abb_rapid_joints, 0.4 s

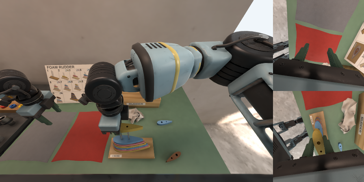R joints 125 2 -93 108 105 -83 15, 315 69 257, -1 0 -100, 100 0 -1, 29. L joints 134 77 -117 117 -87 84 -52, 399 402 196, 1 -1 -100, 100 0 1, 59. Torso joints 464. Base. Head 0 43. Camera 160 0 587, 73 0 -68, 0 -100 0
T_ROB_R: MoveAbsJ [125.1,2.2,-92.6,107.7,105.1,-83.4,14.5], vmax, fine, tool0;
T_ROB_R: g_MoveTo 28.6;
T_ROB_L: MoveAbsJ [133.6,77.2,-117.2,117.1,-86.8,84.1,-51.8], vmax, fine, tool0;
T_ROB_L: g_MoveTo 59.5;
Set_torso [463.7];
Set_base [0.0,0.0,0.0];
Set_head [-0.1,43.1];

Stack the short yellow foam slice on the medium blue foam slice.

T_ROB_R: MoveAbsJ [124.4,2.1,-93.4,108.0,104.1,-82.8,14.7], vmax, fine, tool0;
T_ROB_R: g_MoveTo 27.8;
Set_base [0.2,0.0,0.0];
Set_head [-0.1,42.9];
